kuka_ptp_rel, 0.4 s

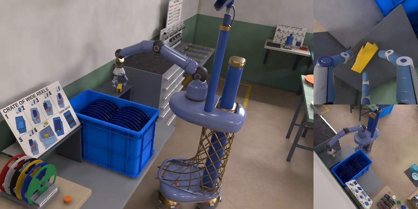R joints 3 62 0 56 0 62 -21, 678 -23 358, 0 1 -100, 95 31 0, 69, tips 0 -42 146, 37 22 147, -37 21 147. Torso joints 591. Base. Camera -246 1785 1293, 28 -84 -47, -93 -36 10

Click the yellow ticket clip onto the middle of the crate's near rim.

PTP_REL {A1 -0.02, A2 2.50, A3 -0.01, A4 -0.69, A5 -0.04, A6 -1.54, A7 0.02}
GRIP(59.8)
SET_thumb({thumb_x 0.0, thumb_y 1.4, thumb_z 0.5})
SET_index({index_x -0.3, index_y -0.9, index_z 0.6})
SET_middle({middle_x 1.2, middle_y 0.1, middle_z 0.6})
